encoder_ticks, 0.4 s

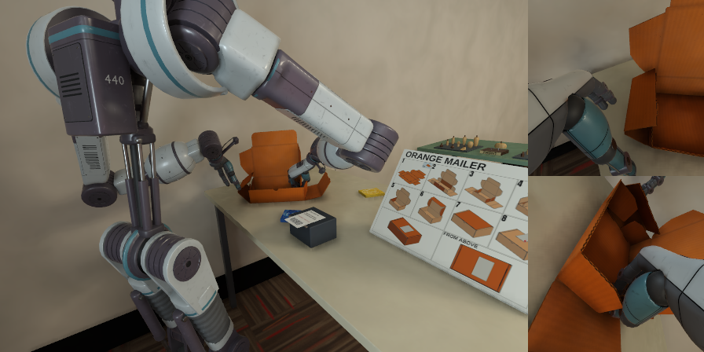R joints 52 35 -64 78 91 -47 -94, 712 -80 31, 46 13 -88, -28 96 0, 0, tips 19 47 152, 32 64 153, 6 65 153. L joints 13 33 -39 129 -5 -99 106, 482 145 105, 24 -28 -93, -59 -80 8, 109, tips 21 7 153, 30 -122 154, 5 -123 155. Torso joints 571. Base. Camera -433 -581 481, 82 50 -29, 50 -86 -9
2638,2445,1317,2941,3078,1511,981,0,19,47,152,32,64,153,6,65,153,2194,2428,1600,3520,1988,925,3250,109,21,7,153,30,-122,154,5,-123,155,571,0,0,2048

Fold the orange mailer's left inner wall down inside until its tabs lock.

2635,2435,1316,2918,3084,1510,965,0,25,77,140,29,48,146,7,54,149,2203,2412,1591,3463,1974,954,3249,110,21,7,153,30,-122,154,5,-122,155,569,0,0,2048
